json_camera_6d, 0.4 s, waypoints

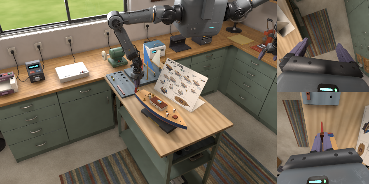R -10 -55 1826, -1 80 60, 77 -38 51, 11. L 891 -234 1593, -2 53 84, 100 4 0, 94. Base. Camera 1237, 0 -79 -61
{"right": {"position": [-0.010, -0.055, 1.826], "rotation": [-0.633, -0.471, 0.614, 0.774, -0.379, 0.507], "gripper": 0.011}, "left": {"position": [0.891, -0.234, 1.593], "rotation": [0.031, -0.844, 0.535, 0.999, 0.039, 0.004], "gripper": 0.094}, "base": [0.000, 0.000, 0.000]}

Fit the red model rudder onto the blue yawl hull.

{"right": {"position": [-0.002, -0.042, 1.825], "rotation": [-0.633, -0.471, 0.614, 0.774, -0.379, 0.507], "gripper": 0.000}, "left": {"position": [0.891, -0.234, 1.593], "rotation": [0.025, -0.837, 0.547, 0.999, 0.035, 0.008], "gripper": 0.094}, "base": [0.000, 0.000, 0.000]}
